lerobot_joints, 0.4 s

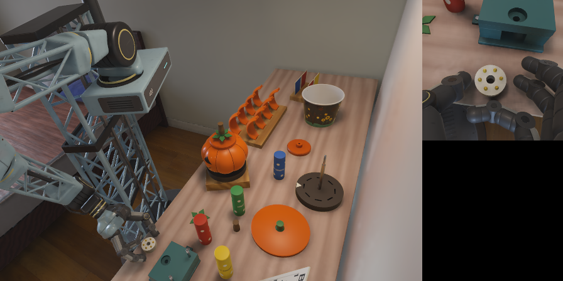R joints 97 75 -10 131 -68 -62 62, 134 -374 21, 68 -21 -70, -30 -95 0, 64, tips 0 -45 176, 30 51 178, 0 43 178, -30 -22 139. Torso joints 694. Base. Camera 510 -794 818, -17 75 -64, 99 10 -14
{"j1.pos": 97.0, "j2.pos": 75.2, "j3.pos": -10.5, "j4.pos": 131.1, "j5.pos": -68.0, "j6.pos": -62.4, "j7.pos": 62.2, "grip.pos": 42, "thumb_x.pos": 0.0, "thumb_y.pos": -44.7, "thumb_z.pos": 175.6, "index_x.pos": 30.3, "index_y.pos": 50.6, "index_z.pos": 178.3, "middle_x.pos": 0.0, "middle_y.pos": 42.7, "middle_z.pos": 177.9, "ring_x.pos": -30.3, "ring_y.pos": -22.4, "ring_z.pos": 138.6, "t1.pos": 694.5, "forward.pos": 0.0, "left.pos": 0.0, "turn_left.pos": 0.0}

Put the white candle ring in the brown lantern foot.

{"j1.pos": 97.0, "j2.pos": 75.3, "j3.pos": -10.5, "j4.pos": 131.1, "j5.pos": -67.8, "j6.pos": -62.4, "j7.pos": 62.1, "grip.pos": 27, "thumb_x.pos": 0.0, "thumb_y.pos": -29.1, "thumb_z.pos": 175.6, "index_x.pos": 30.3, "index_y.pos": 51.4, "index_z.pos": 178.8, "middle_x.pos": 0.0, "middle_y.pos": 33.6, "middle_z.pos": 179.0, "ring_x.pos": -30.3, "ring_y.pos": -22.5, "ring_z.pos": 138.4, "t1.pos": 694.4, "forward.pos": 0.0, "left.pos": 0.0, "turn_left.pos": 0.0}
